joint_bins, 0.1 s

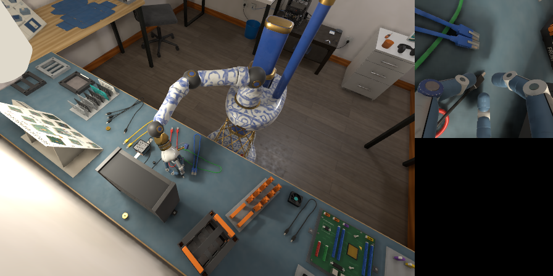R joints 63 89 80 68 -45 65 -15, 631 -137 35, 26 61 -75, 94 2 34, 25, tips 0 -20 147, 18 10 146, -18 10 146. Torso joints 514. Base. Camera 919 91 953, -49 -18 -85, -45 89 7

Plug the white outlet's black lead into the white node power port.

126 128 126 128 127 126 129 45 128 128 128 128 128 128 128 128 128 128 128 128 128
